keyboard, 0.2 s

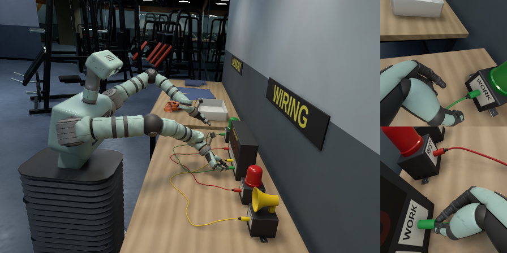R 209 611 1079, 91 41 11, -11 47 -88, 0, tips 9 35 104, 13 48 105, 6 38 53. L 148 549 1496, 76 56 -33, -10 -41 -91, 30, tips 13 -10 104, 12 -68 105, 5 -36 62. Base. Camera 652, 2 36 93, 100 -6 0

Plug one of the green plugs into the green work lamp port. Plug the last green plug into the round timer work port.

R> d1
